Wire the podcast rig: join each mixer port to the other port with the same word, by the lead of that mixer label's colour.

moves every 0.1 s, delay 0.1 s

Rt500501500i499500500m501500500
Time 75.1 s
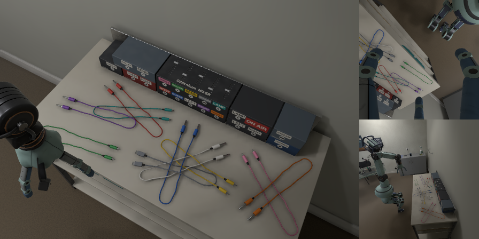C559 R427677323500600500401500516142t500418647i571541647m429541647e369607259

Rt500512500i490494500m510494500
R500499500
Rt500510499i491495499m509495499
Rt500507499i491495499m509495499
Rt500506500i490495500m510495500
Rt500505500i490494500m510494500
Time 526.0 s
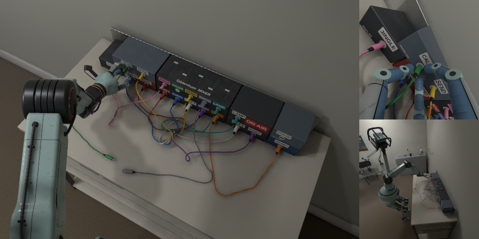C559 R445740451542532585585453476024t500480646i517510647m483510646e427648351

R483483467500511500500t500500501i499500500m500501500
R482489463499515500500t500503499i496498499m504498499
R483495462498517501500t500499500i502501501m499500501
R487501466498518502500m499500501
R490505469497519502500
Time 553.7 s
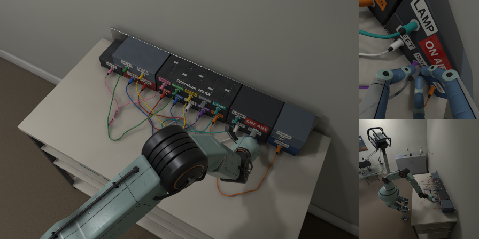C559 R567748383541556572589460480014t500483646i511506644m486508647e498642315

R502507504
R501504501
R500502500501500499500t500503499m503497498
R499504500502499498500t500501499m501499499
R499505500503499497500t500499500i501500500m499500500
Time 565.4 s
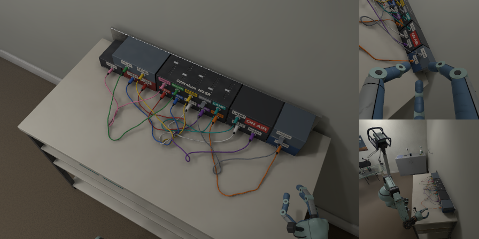C559 R590728323487521597587456522039t500472647i524514647m476514647e523672268

R500497483497494496500
R500499492
hold
hold
hold
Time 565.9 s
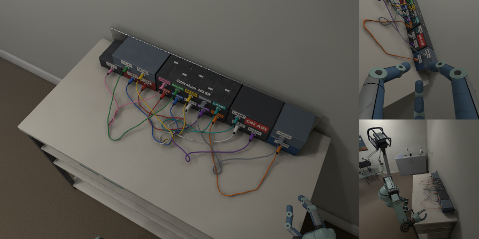C559 R590727316481526595583452530039t500472647i524514647m476514647e524675263

hold
hold
hold
hold
hold
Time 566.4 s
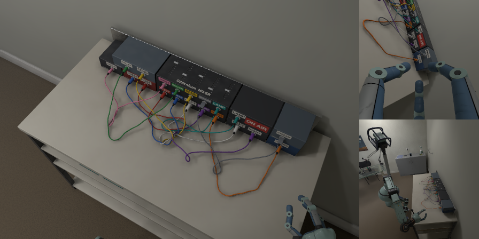C559 R590727316481526595583452530039t500472647i524514647m476514647e524675263

hold
hold
hold
hold
hold
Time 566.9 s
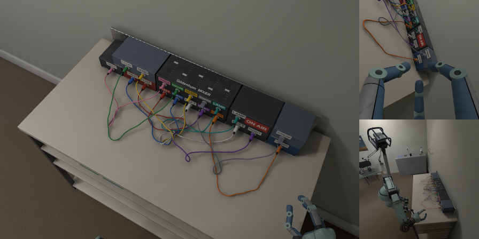C559 R590727316481526595583452530039t500472647i524514647m476514647e524675263

done
